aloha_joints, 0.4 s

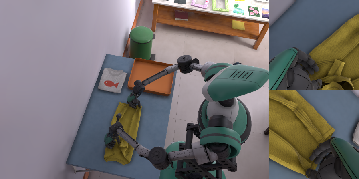R joints 56 39 -72 82 57 -72 42, 493 -182 31, -46 1 -89, 89 1 -46, 19, tips 15 30 124, 21 64 126, 4 63 125, -13 63 122, -28 65 109. L joints 70 20 -86 55 67 -67 39, 565 116 37, -46 0 -89, -89 -1 46, 18, tips 15 -30 125, 21 -63 125, 4 -64 125, -12 -63 122, -28 -65 109. Torso joints 305. Base. Camera 347 862 1705, 9 -57 -81, -98 -21 4
[1.229, 0.350, -1.500, 0.959, 1.177, -1.161, 0.685, 0.19, 0.015, -0.030, 0.125, 0.021, -0.063, 0.125, 0.004, -0.064, 0.125, -0.012, -0.063, 0.122, -0.028, -0.065, 0.109, 0.985, 0.688, -1.255, 1.426, 0.991, -1.251, 0.728, 0.20, 0.015, 0.030, 0.124, 0.021, 0.064, 0.126, 0.004, 0.063, 0.125, -0.013, 0.063, 0.122, -0.028, 0.065, 0.109, 0.305, 0.000, 0.000, 0.000]

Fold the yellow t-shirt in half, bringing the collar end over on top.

[1.231, 0.355, -1.501, 0.969, 1.152, -1.131, 0.701, 0.19, 0.015, -0.030, 0.125, 0.021, -0.063, 0.125, 0.004, -0.064, 0.125, -0.012, -0.064, 0.122, -0.028, -0.066, 0.109, 0.991, 0.718, -1.286, 1.475, 0.936, -1.187, 0.781, 0.19, 0.015, 0.029, 0.124, 0.021, 0.064, 0.126, 0.004, 0.063, 0.125, -0.013, 0.064, 0.122, -0.027, 0.066, 0.109, 0.304, 0.000, 0.000, 0.000]
